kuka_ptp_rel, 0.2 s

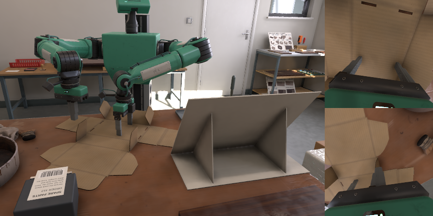R joints 98 11 -98 56 -80 90 -126, 745 -70 886, -1 -1 -100, -18 -98 1, 0. L joints 101 24 -112 89 101 -73 -38, 626 90 795, 0 0 -100, -98 17 0, 100. Torso joints 485. Base. Camera 1516 339 1246, -93 -9 -37, -11 99 2

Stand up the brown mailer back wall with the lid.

R: PTP_REL {A1 -2.22, A2 -3.49, A3 -0.33, A4 -8.57, A5 -0.71, A6 -0.77, A7 -4.99}
L: GRIP(99.9)
